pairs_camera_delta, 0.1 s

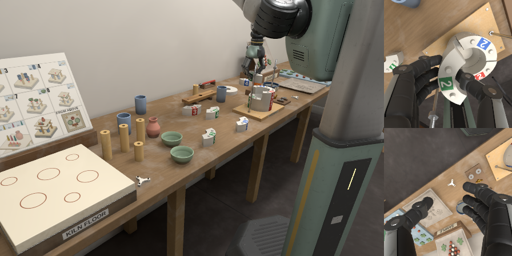R 699 -458 1443, -5 90 43, -95 9 -29, 49, tips 0 -35 144, 23 33 146, 0 33 146, -23 33 146. L 307 -270 1377, -3 90 43, 99 -4 15, 20, tips 0 18 143, 23 -17 145, 0 -20 146, -23 -16 145. Base. Camera 536, 5 -90 -44

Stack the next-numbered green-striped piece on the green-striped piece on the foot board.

R: position x=+0 y=+0 z=+0 rotation rx=+0.0 ry=+0.0 rz=-0.1 grip=+1 thumb thumb_x=+0 thumb_y=+0 thumb_z=+0 index index_x=+0 index_y=+1 index_z=+0 middle middle_x=+0 middle_y=+1 middle_z=+0 ring ring_x=+0 ring_y=+1 ring_z=+0 | L: position x=+11 y=+24 z=+5 rotation rx=-0.2 ry=+2.9 rz=+1.3 grip=-15 thumb thumb_x=+0 thumb_y=-26 thumb_z=-13 index index_x=+0 index_y=+14 index_z=-5 middle middle_x=+0 middle_y=+20 middle_z=-8 ring ring_x=+0 ring_y=+13 ring_z=-5 | base forward=+0 left=+0 turn_left=+0.0
